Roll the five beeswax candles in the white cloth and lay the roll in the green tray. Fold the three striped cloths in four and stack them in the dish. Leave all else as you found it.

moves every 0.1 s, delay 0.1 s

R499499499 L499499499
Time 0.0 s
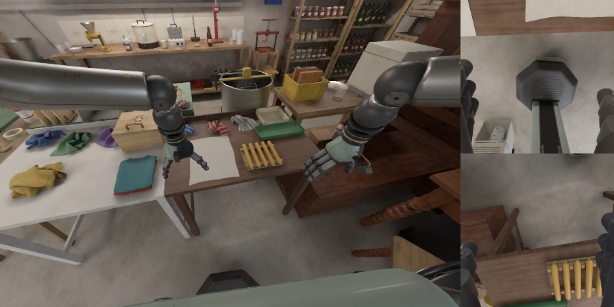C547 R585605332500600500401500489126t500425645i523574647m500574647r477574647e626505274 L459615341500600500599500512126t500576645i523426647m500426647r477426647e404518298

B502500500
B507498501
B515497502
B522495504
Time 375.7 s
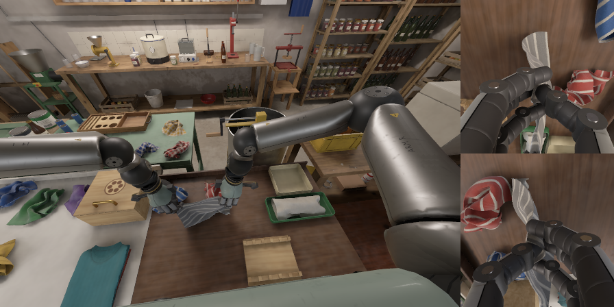C547 R496643322480598498512500401000t500497645i523498644m500512649r477496644e580545326 L448644316521598503488500599000t500507645i523505644m500490649r477504644e376540281

R503516484 L502515485
R502515484 L503515485
R502515485e498509501 L503515485e499509501
R503516485e498509501 L502515485e500509501
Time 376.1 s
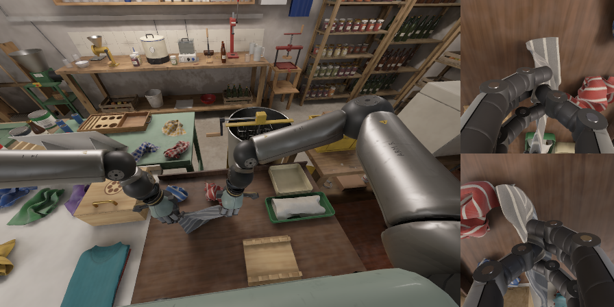C547 R497651315480598498512500401000t500497645i523498644m500512649r477496644e579550326 L449651310521598503488500599000t500507645i523505644m500490649r477504644e375544281

R503515485500499500500 L502515485e498515499
R503515484 L502515484e496520497
R502515484 L502515484
R502515485 L503515484
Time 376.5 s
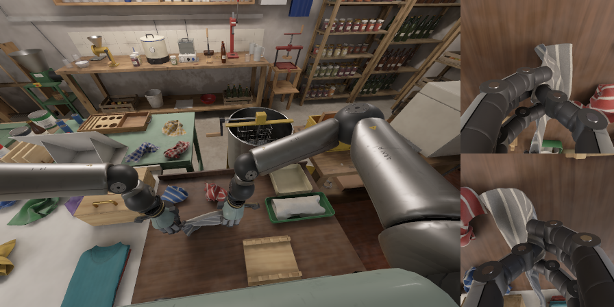C547 R498659309480598498513500401000t500497645i523498644m500512649r477496644e577556327 L450659303521598502488500599000t500507645i523505644m500490649r477504644e374552280

R503515484 L503515484501500500500
R503513483501500501500 L503513484
R503512482 L503511482501500500500
R503511481502500500500 L503510481502499500500e497514494
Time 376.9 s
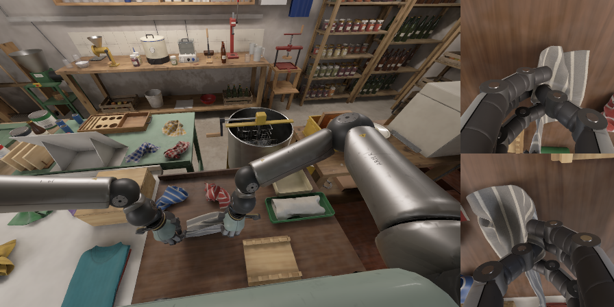C547 R499665302479598498513501401000t500497645i523498644m500512649r477496644e576562326 L451665296520598503488499599000t500507645i523505644m500490649r477504644e373557279

R503510480502500500500 L503510481502499500500e496519491
R503510480502500500500 L503510480502500500500
R503510481502500500500 L503510480502500500500
R503510481502500500500 L503510481502500500500
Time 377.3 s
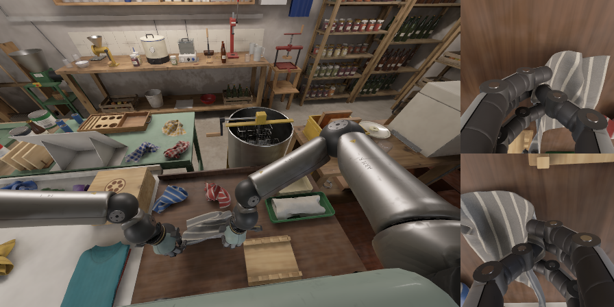C547 R500669294479598501513504401000t500497645i523498644m500512649r477496644e574567326 L452669288520598507487496599000t500507645i523505644m500490649r477504644e372563276

R503510480502500501500 L503510481502500500500e498516490
R503510480502500501500 L503510480502500500500e496518487
R503510480502500500500 L503509480502500500500e497517487
R503509480502500500500 L503509481502500501500
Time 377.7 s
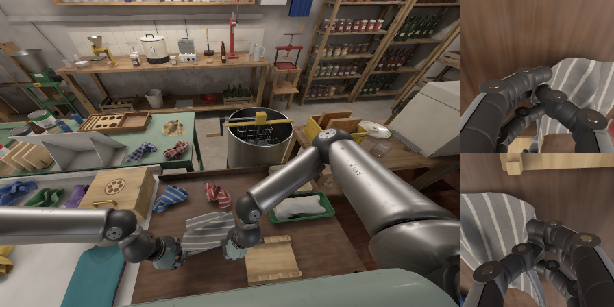C547 R501674285479598504512507401000t500497645i523498644m500512649r477496644e570573325 L453674280520598509487493599000t500507645i523505644m500490649r477504644e370570271

R503509480e490511498 L503509481502500500500
R503509480501500500500 L503508480
R503507482 L503507482501500500500e497512488
R503506484 L503506484e497513486
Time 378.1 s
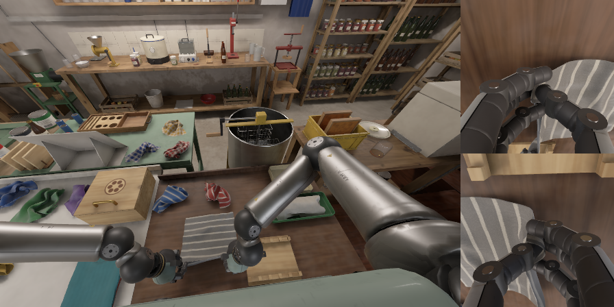C547 R502678277479597506512509401000t500497645i523498644m500512649r477496644e565579324 L454678272520597511487491599000t500507645i523505644m500490649r477504644e369576266

R503504488 L502504488e498509489
R502503492 L502502492e499504494
R501501496 L501501495e500501498
Le500500499
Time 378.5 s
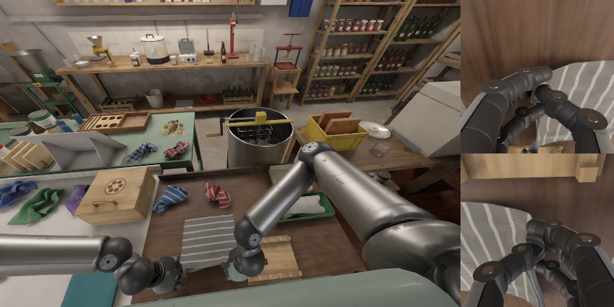C547 R502680274479598506512509401000t500497645i523498644m500512649r477496644e564582324 L454680268520597511487491599000t500507645i523505644m500490649r477504644e368579263

R501499499
hold
hold
R500498501 L501497501499500500500
R500496503499500500500 L501495503
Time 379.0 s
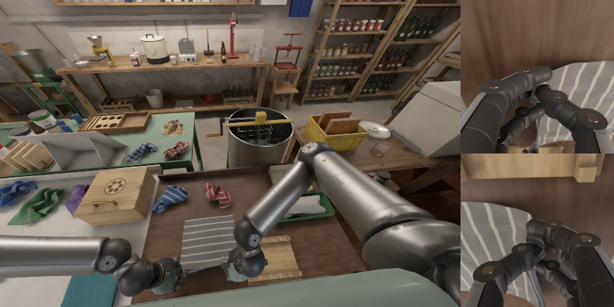C547 R502679274479598506512509401000t500497645i523498644m500512649r477496644e564581324 L454679269520597511487491599000t500507645i523505644m500490649r477504644e368578263

R500493506498500500500 L501493506498500500500
R500490508497500500500 L500491508497500500500
R500489510496500500500 L499489510496501500500
R499489511496500500500 L499488511496501500500
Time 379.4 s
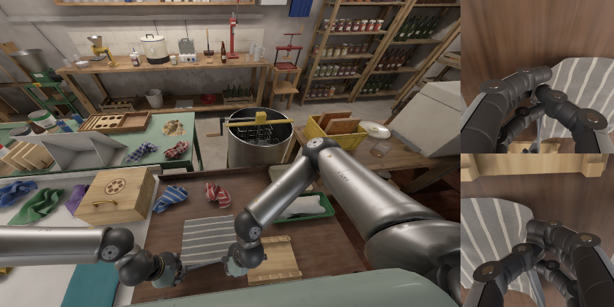C547 R502676278479598502512504401000t500497645i523498644m500512649r477496644e567576325 L454676272520598507488496599000t500507645i523505644m500490649r477504644e369575267

R499489512496501500500 L499489513495500500500
R498489514496500500500 L499490513495500500500
R499490514495500499500 L499490513495500500500
R499491514494500499500 L499491514495500500500
